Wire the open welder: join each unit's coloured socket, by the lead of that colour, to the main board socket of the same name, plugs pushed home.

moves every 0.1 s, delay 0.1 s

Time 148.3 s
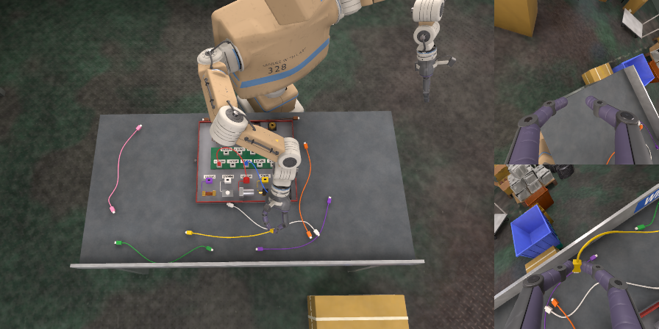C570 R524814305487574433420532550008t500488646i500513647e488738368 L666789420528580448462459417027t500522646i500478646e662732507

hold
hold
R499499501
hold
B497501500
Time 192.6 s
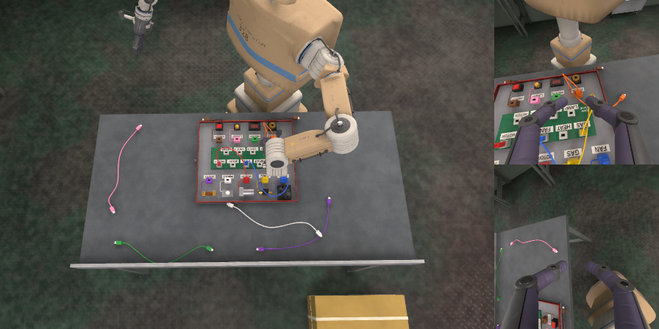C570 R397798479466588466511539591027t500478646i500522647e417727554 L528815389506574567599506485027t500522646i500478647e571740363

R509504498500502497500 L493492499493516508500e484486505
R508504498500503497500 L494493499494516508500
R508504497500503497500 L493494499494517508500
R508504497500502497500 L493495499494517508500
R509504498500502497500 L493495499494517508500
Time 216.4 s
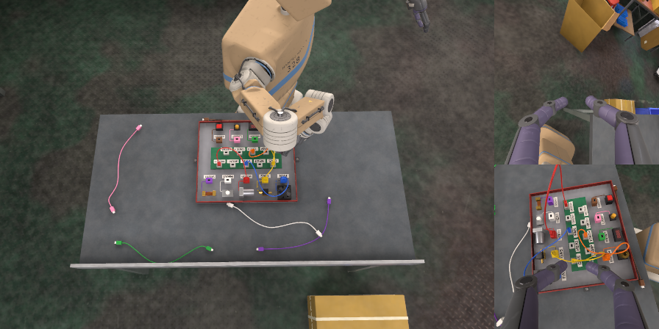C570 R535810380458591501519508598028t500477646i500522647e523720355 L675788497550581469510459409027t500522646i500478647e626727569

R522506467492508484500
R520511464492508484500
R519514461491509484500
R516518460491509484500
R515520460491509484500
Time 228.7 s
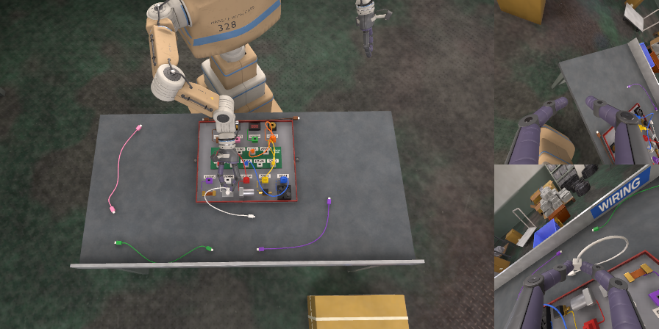C570 R486822346503554416418549529008t500488646i500513646e440750412 L620788469528581448462459417027t500522646i500478647e614727557

R496517520500490516500e506510500
R495516520500490517500e510508500
R495516520500490517500
R496517520500490516500
R496516519500491516500
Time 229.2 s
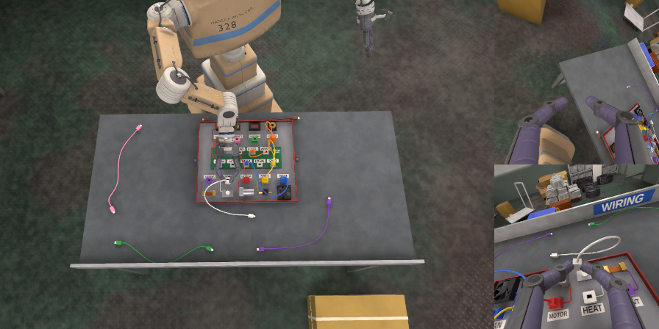C570 R484832357501555416402518510008t500488646i500513646e444756413 L620788469528581448462459417027t500522646i500478647e614727557

R496513517501492514500
R497509512501494510500
R498505507500497505500
R498501503
hold
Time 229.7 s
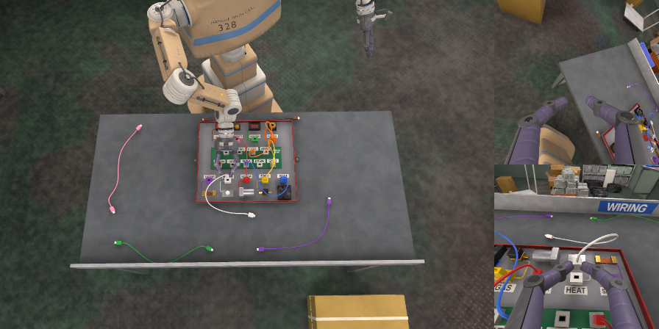C570 R483838363500555416400499499008t500488646i500513646e448758413 L620788469528581448462459417027t500522646i500478647e614727557

hold
hold
hold
Ri500480490
R498498500
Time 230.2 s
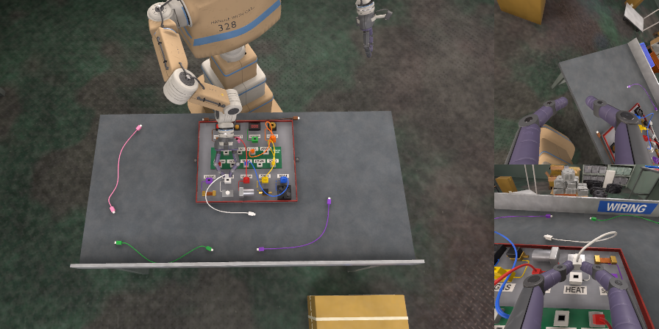C570 R483838363500555416400499499008t500488646i500513646e448758413 L620788469528581448462459417027t500522646i500478647e614727557

hold
hold
hold
R495484495500501500500
R489470487499502500500
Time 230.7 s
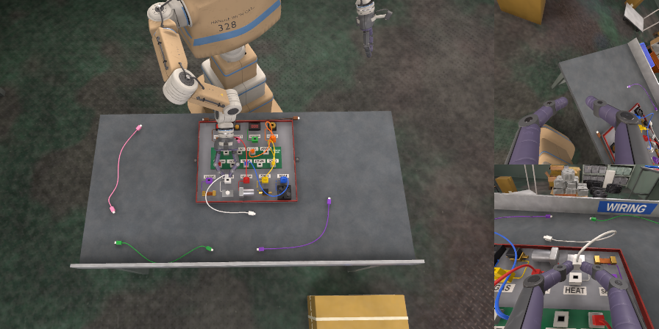C570 R482835362500555416400499500008t500488646i500512646e446756413 L620788469528581448462459417027t500522646i500478647e614727557

R481467476498504500500
R473470466498505500500
R469474460497506500500e464497497
R467476458497506500500e466504495
R466478459497506500500t500513494i500478489e470504498
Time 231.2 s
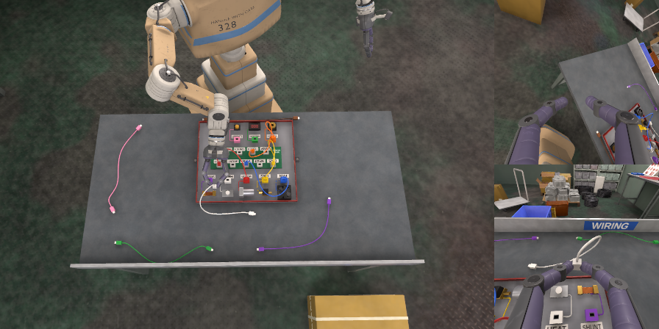C570 R468821344491552415400499509008t500488646i500512646e431751411 L620788469528581448462459417027t500522646i500478647e614727557

R467477460496505499500t500516493i500475487e474501500
R466477460496505499500t500519491i500471484e480499501
R466477460496504499500t500521489i500468481e485498501
R466477460495504499500t500524488i500465478e487502501
R465477460495504499500t500526486i500462475e491505499
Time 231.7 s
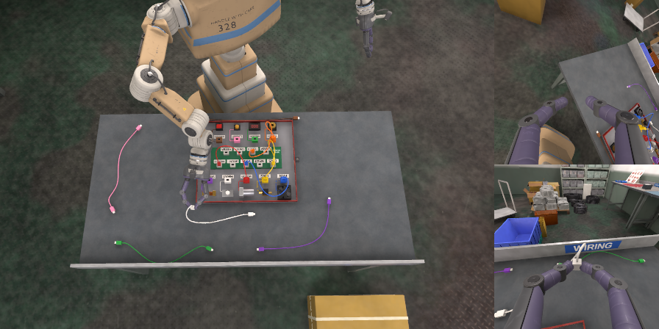C570 R451809321484546413402501519007t500488646i500512646e420750412 L620788469528581448462459417027t500522646i500478647e614727557

R465478462495503499500
R466478462495502499500
R465478462494501499500e500511499
R469483468494501498500
R491499493498500499500
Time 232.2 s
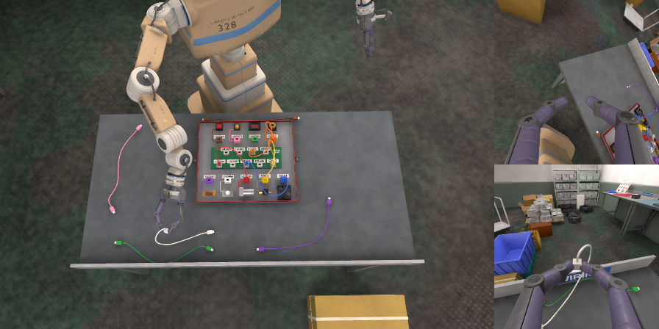C570 R432799301481539410403505523007t500488646i500512646e419754412 L620788469528581448462459417027t500522646i500478647e614727557

R517514519502499501500
R531522534503498502500t500523488i500465478
R535524539504498502500t500519491i500470483
R535524540504498501500t500522489i500467480
R535524541504497501500t500525487i500464477
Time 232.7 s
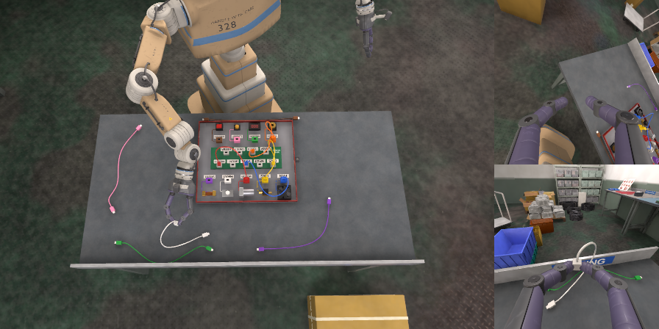C570 R446810316483543411402502520007t500488646i500512646e418754412 L620788469528581448462459417027t500522646i500478647e614727557

R534524542504496501500t500526486i500462475
R532523541504496501500
R532524542505496500500
R532524542504495500500
R532524543504495500500
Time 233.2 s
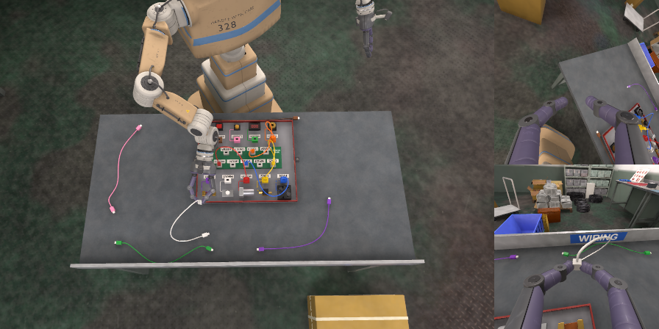C570 R463823337489549413401500512007t500488646i500512646e423759411 L620788469528581448462459417027t500522646i500478647e614727557

R532524543504494500500
R530523543504494500500e527512501
R529523542503494500500e530512502
R525519536502495500500t500523488i500465478
R520515530502496500500t500522488i500467479
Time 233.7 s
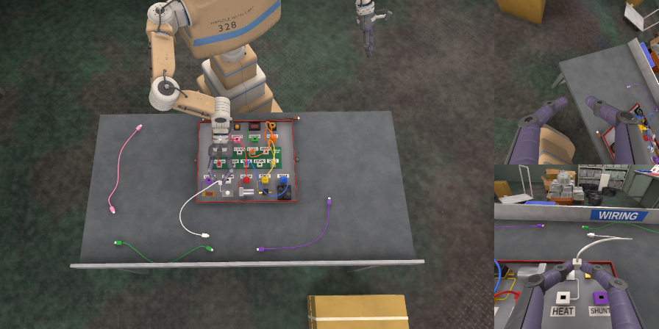C570 R479835359499554416400500501007t500488646i500512646e435767411 L620788469528581448462459417027t500522646i500478647e614727557

R511508518502498500500t500516492i500474486
R503502506t500511495i500481491
hold
Rt500512495
hold
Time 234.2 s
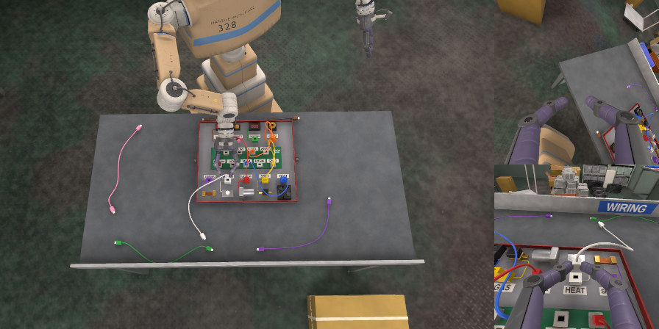C570 R482838363500555417400499499008t500487646i500512646e439769412 L620788469528581448462459417027t500522646i500478647e614727557

hold
hold
hold
hold
hold
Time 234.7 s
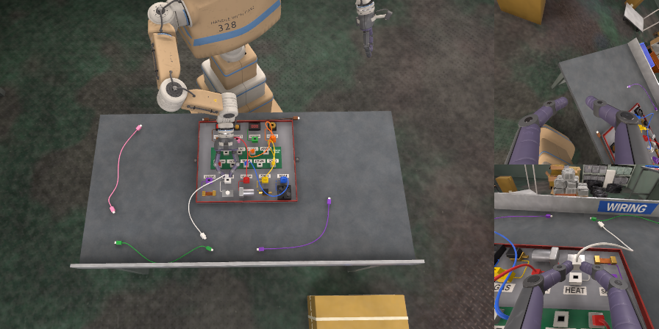C570 R482838363500555417400499499008t500487646i500512646e439769412 L620788469528581448462459417027t500522646i500478647e614727557

hold
hold
hold
hold
hold
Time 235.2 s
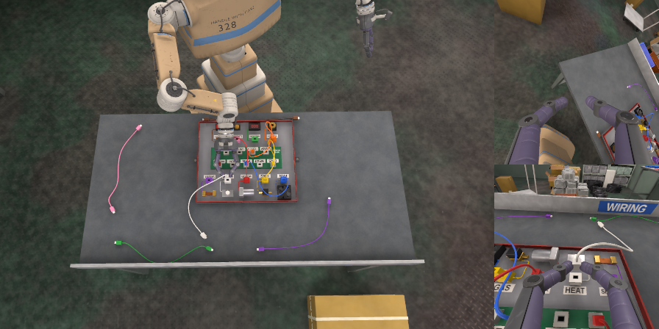C570 R482838363500555417400499499008t500487646i500512646e439769412 L620788469528581448462459417027t500522646i500478647e614727557

hold
hold
hold
hold
hold
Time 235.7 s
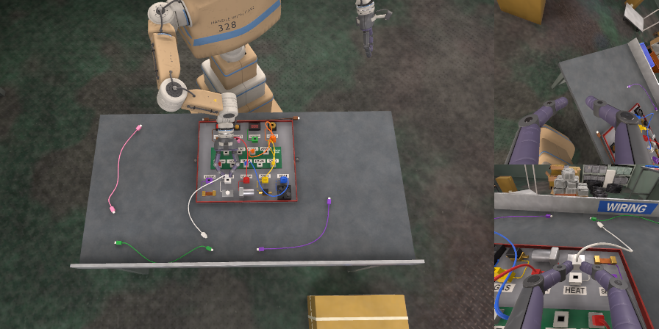C570 R482838363500555417400499499008t500487646i500512646e439769412 L620788469528581448462459417027t500522646i500478647e614727557

hold
hold
hold
hold
hold
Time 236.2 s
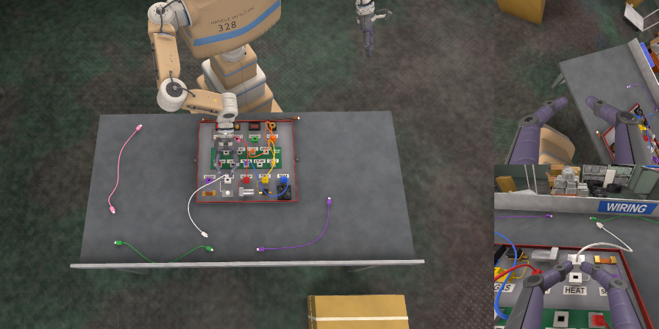C570 R482838363500555417400499499008t500487646i500512646e439769412 L620788469528581448462459417027t500522646i500478647e614727557

hold
hold
hold
hold
hold
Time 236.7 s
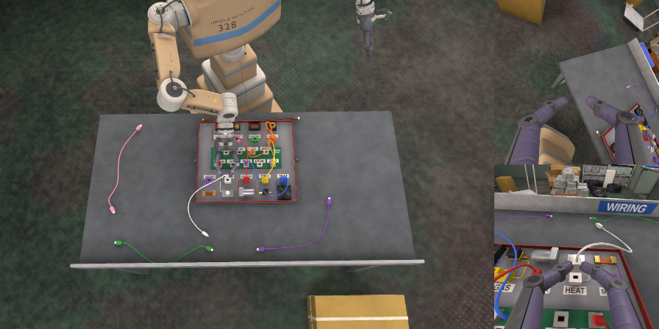C570 R482838363500555417400499499008t500487646i500512646e439769412 L620788469528581448462459417027t500522646i500478647e614727557

hold
hold
R499508505499500500500
R499516509498500500500
R499516505
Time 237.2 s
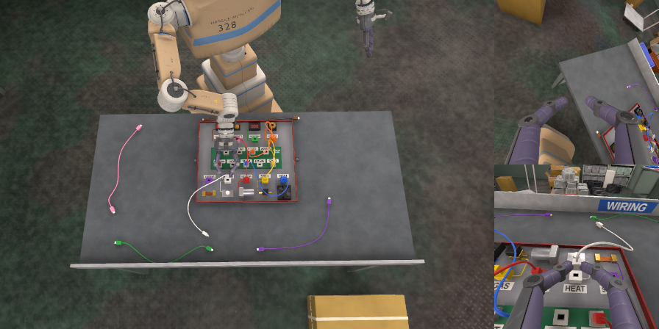C570 R483842365500554416400499499008t500487646i500512646e440771412 L620788469528581448462459417027t500522646i500478647e614727557

R499510500
R499505498t500514494i500483492
R498504499
R498504499
R499503500
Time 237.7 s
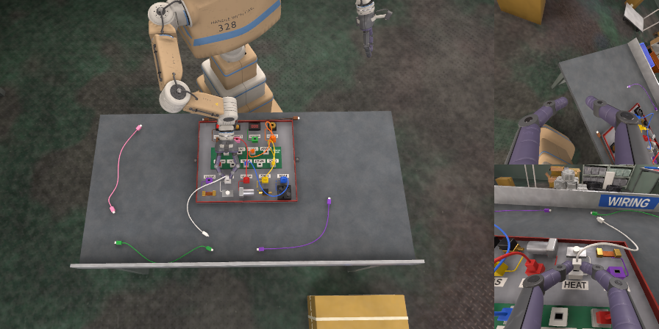C570 R482846364500554416400499499008t500488646i500512646e440773413 L620788469528581448462459417027t500522646i500478647e614727557

R499503500
R499505500t500515493i500480491
R499506501t500518491i500476488
R498507501t500520490i500473486
R498509500t500522488i500469483
